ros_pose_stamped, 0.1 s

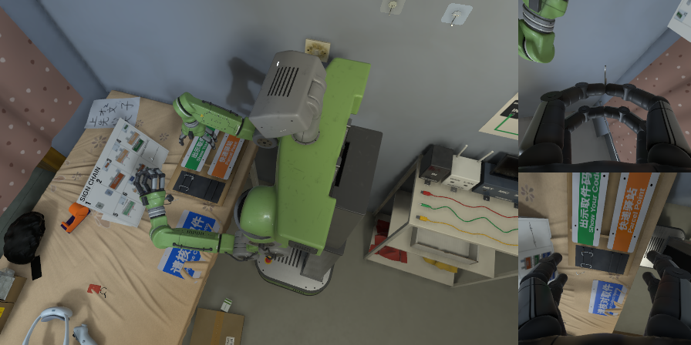R 511 -141 261, 6 2 -100, -98 -19 -7, 123, tips 18 -70 146, 18 69 146, -18 69 147, -18 -69 147. L 586 86 401, 52 -78 34, 81 33 -49, 0, tips 18 7 130, 18 -6 130, -18 -6 130, -18 5 130. Base. Camera -38 409 1416, 20 -38 -90, -94 -32 -7
right_pose: {position: {x: 0.5110, y: -0.1411, z: 0.2607}, orientation: {x: -0.771, y: 0.636, z: -0.017, w: 0.028}}
right_gripper: {position: 0.1229}
right_thumb: {thumb_x: 0.0184, thumb_y: -0.0697, thumb_z: 0.1465}
right_index: {index_x: 0.0184, index_y: 0.0692, index_z: 0.1464}
right_middle: {middle_x: -0.0184, middle_y: 0.0690, middle_z: 0.1465}
right_ring: {ring_x: -0.0184, ring_y: -0.0693, ring_z: 0.1467}
left_pose: {position: {x: 0.5859, y: 0.0862, z: 0.4006}, orientation: {x: 0.127, y: 0.561, z: -0.566, w: 0.591}}
left_gripper: {position: 0.0000}
left_thumb: {thumb_x: 0.0184, thumb_y: 0.0071, thumb_z: 0.1302}
left_index: {index_x: 0.0184, index_y: -0.0060, index_z: 0.1303}
left_middle: {middle_x: -0.0184, middle_y: -0.0061, middle_z: 0.1302}
left_ring: {ring_x: -0.0184, ring_y: 0.0055, ring_z: 0.1303}
base: {forward: 0.0000, left: 0.0000, turn_left: 0.000}

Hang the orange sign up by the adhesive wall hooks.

right_pose: {position: {x: 0.4952, y: -0.1680, z: 0.2360}, orientation: {x: -0.754, y: 0.656, z: -0.013, w: 0.019}}
right_gripper: {position: 0.1227}
right_thumb: {thumb_x: 0.0184, thumb_y: -0.0696, thumb_z: 0.1465}
right_index: {index_x: 0.0184, index_y: 0.0685, index_z: 0.1466}
right_middle: {middle_x: -0.0184, middle_y: 0.0684, middle_z: 0.1467}
right_ring: {ring_x: -0.0184, ring_y: -0.0692, ring_z: 0.1468}
left_pose: {position: {x: 0.5865, y: 0.0978, z: 0.4182}, orientation: {x: 0.066, y: 0.570, z: -0.604, w: 0.553}}
left_thumb: {thumb_x: 0.0184, thumb_y: 0.0032, thumb_z: 0.1280}
left_index: {index_x: 0.0184, index_y: 0.0009, index_z: 0.1261}
left_middle: {middle_x: -0.0184, middle_y: 0.0007, middle_z: 0.1268}
left_ring: {ring_x: -0.0184, ring_y: -0.0022, ring_z: 0.1261}
base: {forward: 0.0000, left: 0.0001, turn_left: 0.000}
